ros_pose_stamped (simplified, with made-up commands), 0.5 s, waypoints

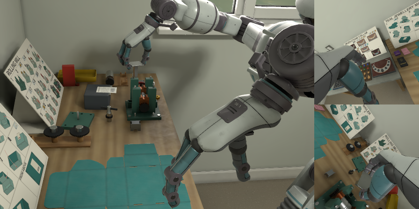R 410 -652 256, -4 -20 -98, 100 7 -5, 48, tips 21 22 153, 34 89 154, 9 91 154. L 563 210 372, 0 0 -100, -100 0 0, 119, tips 21 14 152, 30 -130 154, 6 -130 154. Base. Camera 832 593 758, -35 -81 -47, -93 37 5
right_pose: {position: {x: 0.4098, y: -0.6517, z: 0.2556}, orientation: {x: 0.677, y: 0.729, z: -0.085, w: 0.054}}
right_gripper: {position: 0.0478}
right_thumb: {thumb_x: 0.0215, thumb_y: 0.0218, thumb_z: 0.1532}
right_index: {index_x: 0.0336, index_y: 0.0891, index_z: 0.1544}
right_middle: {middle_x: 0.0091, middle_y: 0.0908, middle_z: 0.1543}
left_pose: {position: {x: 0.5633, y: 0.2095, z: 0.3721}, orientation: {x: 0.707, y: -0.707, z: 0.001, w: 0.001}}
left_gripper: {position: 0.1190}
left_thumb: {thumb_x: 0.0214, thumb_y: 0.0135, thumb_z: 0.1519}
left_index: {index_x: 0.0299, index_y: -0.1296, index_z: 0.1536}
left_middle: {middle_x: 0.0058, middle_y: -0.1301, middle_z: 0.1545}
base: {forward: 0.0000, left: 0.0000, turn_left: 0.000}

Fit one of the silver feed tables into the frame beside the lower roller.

right_pose: {position: {x: 0.3068, y: -0.6846, z: 0.1908}, orientation: {x: 0.770, y: 0.630, z: -0.097, w: 0.041}}
right_gripper: {position: 0.0332}
right_thumb: {thumb_x: 0.0226, thumb_y: 0.0415, thumb_z: 0.1502}
right_index: {index_x: 0.0326, index_y: 0.0794, index_z: 0.1525}
right_middle: {middle_x: 0.0087, middle_y: 0.0814, middle_z: 0.1519}
left_pose: {position: {x: 0.5636, y: 0.2095, z: 0.3719}, orientation: {x: 0.707, y: -0.707, z: 0.000, w: 0.000}}
base: {forward: -0.0002, left: -0.0003, turn_left: 0.000}
